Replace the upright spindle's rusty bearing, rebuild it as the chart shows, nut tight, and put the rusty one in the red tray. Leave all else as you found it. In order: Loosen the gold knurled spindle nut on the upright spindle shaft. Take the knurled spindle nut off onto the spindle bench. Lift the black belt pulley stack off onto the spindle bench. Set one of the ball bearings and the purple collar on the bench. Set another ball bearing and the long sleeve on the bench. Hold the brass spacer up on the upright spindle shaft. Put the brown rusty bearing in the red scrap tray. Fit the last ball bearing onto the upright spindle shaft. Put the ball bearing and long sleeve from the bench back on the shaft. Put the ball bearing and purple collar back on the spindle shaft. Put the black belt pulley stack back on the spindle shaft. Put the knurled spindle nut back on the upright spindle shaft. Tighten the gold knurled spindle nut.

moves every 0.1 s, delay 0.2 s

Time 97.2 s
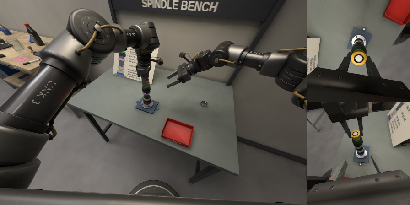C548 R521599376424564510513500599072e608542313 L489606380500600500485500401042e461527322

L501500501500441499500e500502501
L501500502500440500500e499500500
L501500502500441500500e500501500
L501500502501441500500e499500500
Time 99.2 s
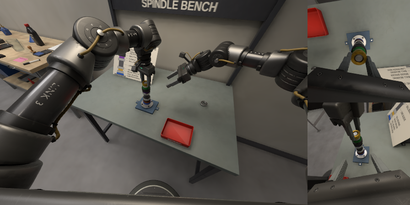C548 R521600376424564510513500599072e608543313 L490606380500600500421500561042e462530323

L499500500500461500500
L500500500500479500510
L500500500500493500509
L500500500500503500500
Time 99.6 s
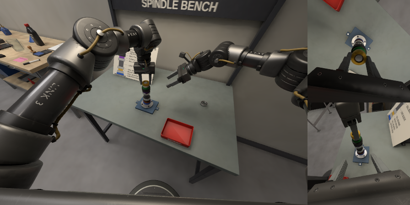C548 R521600376424564510513500599072e608543313 L489606380500600500400500499042e462531323

L500500500500524500500
L500500500500546500500e495487498
L500500500500557500500
L499500500500559500500e500491498
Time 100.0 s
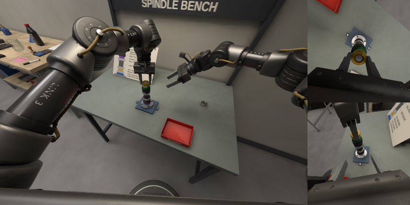C548 R521600376424564510513500599072e608543313 L489606380500600500404500527051e462529322

L499499500500559500500e500500500
L500500500500560500500
L500500500500559500500e500499500
L500500499500558500500e501501500
